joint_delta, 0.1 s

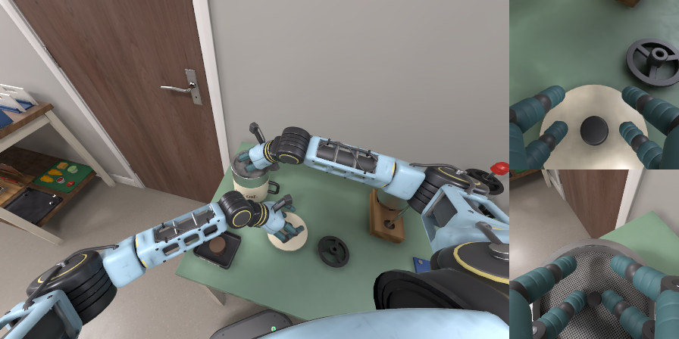R joints 45 54 -57 115 42 -57 124, 558 -155 167, 64 29 -72, 41 -91 0, 28, tips 18 -22 131, 19 22 131, -19 14 132, -19 -14 132. L joints 50 6 -85 86 66 -42 69, 351 -222 71, -5 -73 -68, -100 6 1, 48, tips 19 31 131, 19 -33 131, -19 -33 131, -19 32 131. Torso joints 719. Base. Head -19 49. Camera 127 -27 636, 62 -21 -76, -32 -95 0

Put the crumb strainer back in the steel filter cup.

R500500500500500500500516t500490500i500510500m500519499r500481499 L486492494474500516480479t500496499i500507499m500507499r500493499 B500500500
